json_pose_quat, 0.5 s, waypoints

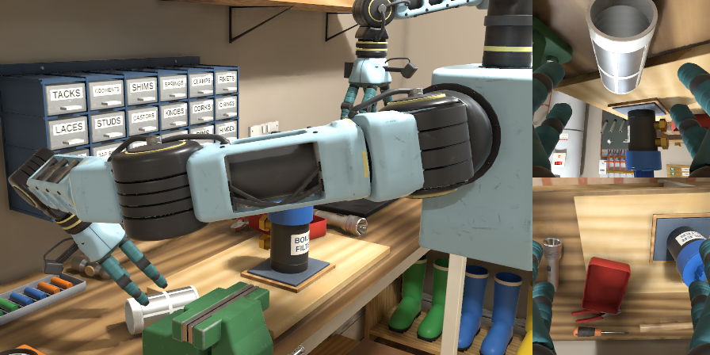R 351 -214 294, 0 0 -100, 0 100 0, 112, tips 19 -66 131, 19 66 131, -19 66 131, -19 -66 131. L 515 237 92, -26 -54 -80, 90 -44 0, 83, tips 19 49 131, 19 -50 131, -19 -50 131, -19 50 131. Base. Camera -144 830 474, 56 -79 -24, -82 -58 1
{"right": {"position": [0.351, -0.214, 0.294], "rotation": [0.001, 0.000, -1.000, -0.001], "gripper": 0.112, "thumb": [0.019, -0.066, 0.131], "index": [0.019, 0.066, 0.131], "middle": [-0.019, 0.066, 0.131], "ring": [-0.019, -0.066, 0.131]}, "left": {"position": [0.515, 0.237, 0.092], "rotation": [0.170, 0.803, 0.503, -0.270], "gripper": 0.083, "thumb": [0.019, 0.049, 0.131], "index": [0.019, -0.050, 0.131], "middle": [-0.019, -0.050, 0.131], "ring": [-0.019, 0.050, 0.131]}, "base": [0.000, 0.000, 0.000]}

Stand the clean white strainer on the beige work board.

{"right": {"rotation": [0.000, 0.000, -1.000, -0.001]}, "left": {"position": [0.510, 0.229, 0.032], "thumb": [0.019, 0.050, 0.131], "index": [0.019, -0.050, 0.132], "middle": [-0.019, -0.050, 0.132], "ring": [-0.019, 0.050, 0.132]}, "base": [0.001, -0.001, 0.000]}
